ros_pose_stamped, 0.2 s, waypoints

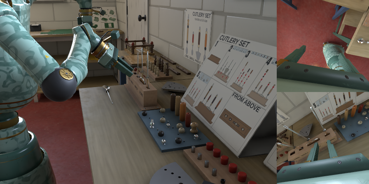R 503 -144 133, 75 -6 -65, -22 -96 -18, 28. L 387 317 190, 0 0 -100, 0 -100 0, 110. Base. Camera 295 -1134 402, 22 92 -33, 97 -24 -1
right_pose: {position: {x: 0.5029, y: -0.1438, z: 0.1330}, orientation: {x: -0.899, y: 0.141, z: -0.414, w: 0.034}}
right_gripper: {position: 0.0284}
left_pose: {position: {x: 0.3872, y: 0.3169, z: 0.1900}, orientation: {x: -1.000, y: -0.001, z: 0.000, w: 0.000}}
left_gripper: {position: 0.1100}
base: {forward: 0.0000, left: 0.0000, turn_left: 0.000}

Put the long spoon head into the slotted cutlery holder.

right_pose: {position: {x: 0.4976, y: -0.1332, z: 0.1254}, orientation: {x: -0.906, y: 0.203, z: -0.369, w: 0.046}}
left_pose: {position: {x: 0.3873, y: 0.3168, z: 0.1899}, orientation: {x: -1.000, y: -0.001, z: 0.000, w: 0.000}}
base: {forward: 0.0000, left: 0.0001, turn_left: 0.000}
